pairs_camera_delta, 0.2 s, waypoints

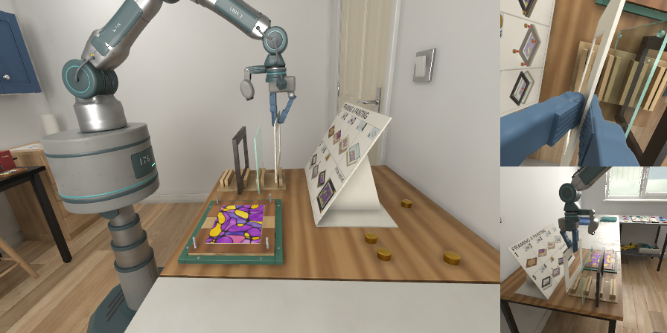R 93 -148 813, 6 92 38, -98 -1 19, 2. Base. Camera 352, -8 -94 -32

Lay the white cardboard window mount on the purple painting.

position x=-5 y=-11 z=-41 rotation rx=+9.9 ry=+9.4 rz=+1.4 grip=-2 | base forward=+0 left=+0 turn_left=+0.0
